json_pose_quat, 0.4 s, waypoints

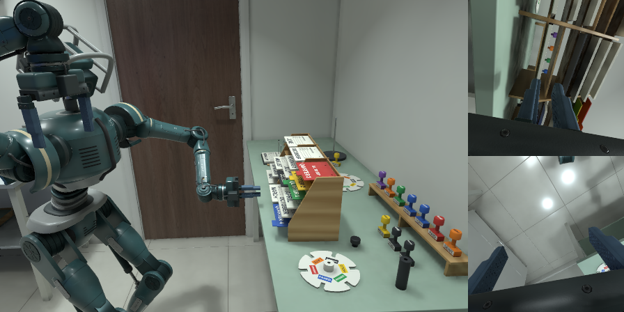R 356 -323 447, 0 0 -100, 0 100 0, 110. L 588 272 63, 96 30 1, -1 0 100, 17. Base. Camera 878 -765 594, -33 88 -33, 94 33 -4
{"right": {"position": [0.356, -0.323, 0.447], "rotation": [0.000, 0.000, 1.000, 0.000], "gripper": 0.110}, "left": {"position": [0.588, 0.272, 0.063], "rotation": [0.424, 0.416, 0.567, 0.571], "gripper": 0.017}, "base": [0.000, 0.000, 0.000]}

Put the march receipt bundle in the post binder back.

{"left": {"position": [0.641, 0.290, 0.055], "rotation": [0.423, 0.415, 0.568, 0.571]}}
